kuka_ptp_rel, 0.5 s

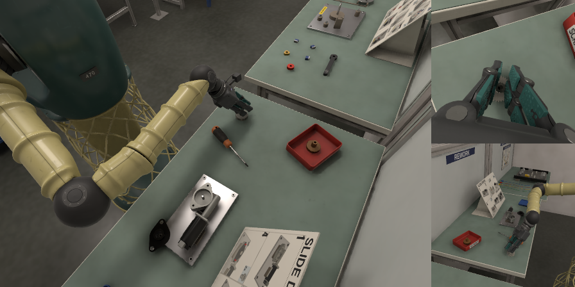R joints 75 5 86 110 45 66 53, 556 360 47, 32 52 -79, 85 -52 1, 16. Torso joints 704. Camera 960 -134 746, -44 36 -83, 71 70 -8

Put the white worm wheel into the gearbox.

PTP_REL {A1 3.24, A2 0.99, A3 2.93, A4 2.13, A5 4.05, A6 3.42, A7 1.30}
GRIP(0.3)
